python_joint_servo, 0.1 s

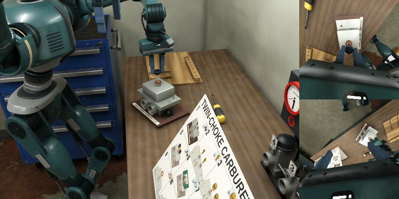R joints 148 31 -116 92 -42 98 -127, 390 -148 411, 0 0 -100, 0 100 0, 110. L joints 106 11 -101 80 -74 86 10, 485 7 184, 0 2 -100, -84 -55 -1, 24. Torso joints 418. Base. Camera 738 -925 674, -25 80 -54, 96 26 -5
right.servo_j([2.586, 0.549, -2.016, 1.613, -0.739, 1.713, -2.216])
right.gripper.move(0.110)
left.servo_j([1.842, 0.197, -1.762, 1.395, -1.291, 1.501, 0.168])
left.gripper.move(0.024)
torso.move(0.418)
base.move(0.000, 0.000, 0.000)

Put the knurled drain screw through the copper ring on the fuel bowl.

right.servo_j([2.586, 0.548, -2.016, 1.612, -0.739, 1.713, -2.216])
left.servo_j([1.822, 0.202, -1.775, 1.405, -1.309, 1.479, 0.170])
left.gripper.move(0.000)
